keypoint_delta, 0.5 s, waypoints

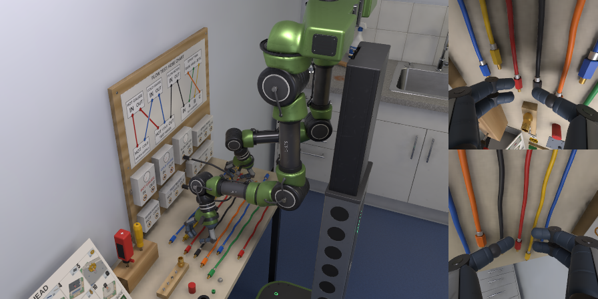R 48 1195 1637, -23 93 30, -94 -29 18, 25, tips 0 -22 129, 12 20 130, -12 20 130. L -115 1210 1253, -37 93 -6, 79 28 -54, 24, tips 0 21 130, 12 -20 130, -12 -20 130. Base. Camera 2106, 0 54 84, 100 1 0

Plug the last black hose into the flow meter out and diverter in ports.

R520523498526502497522502519t500501500i500500500m500499500 L506510486504499492504501476t500500500i500500500m500500500 B500500500
